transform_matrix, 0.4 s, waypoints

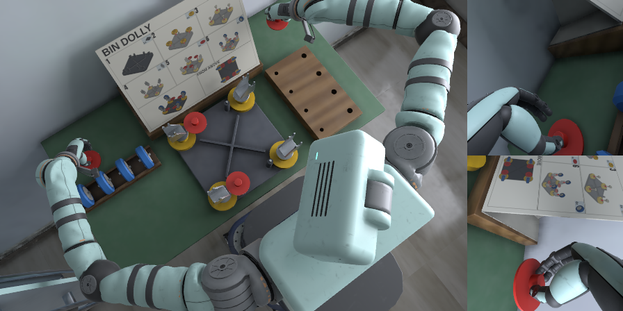R 624 -321 145, 33 -33 -88, 71 71 0, 14, tips 13 26 104, 20 53 105, 5 53 105. L 607 397 56, -1 -1 -100, -91 41 0, 32, tips 12 -17 104, 20 -61 105, 6 -62 105. Base. Camera 125 196 1089, 22 -15 -96, -57 -82 0
right matrix: -0.622 0.708 0.334 0.624 0.624 0.706 -0.334 -0.321 -0.472 0.000 -0.881 0.145; gripper: 0.014; thumb: 0.013 0.026 0.104; index: 0.020 0.053 0.105; middle: 0.005 0.053 0.105
left matrix: -0.407 -0.913 -0.007 0.607 -0.913 0.407 -0.006 0.397 0.008 0.004 -1.000 0.056; gripper: 0.032; thumb: 0.012 -0.017 0.104; index: 0.020 -0.061 0.105; middle: 0.006 -0.062 0.105
base: 0.000 0.000 0.000

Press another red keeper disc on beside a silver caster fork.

right matrix: -0.629 0.705 0.329 0.565 0.623 0.709 -0.329 -0.252 -0.465 -0.002 -0.885 0.188; gripper: 0.000; thumb: 0.014 0.043 0.098; index: 0.018 0.044 0.102; middle: 0.005 0.044 0.101
left matrix: -0.385 -0.923 -0.002 0.612 -0.923 0.385 0.002 0.411 -0.001 0.003 -1.000 0.041; thumb: 0.013 -0.018 0.104
base: 0.000 0.000 0.001
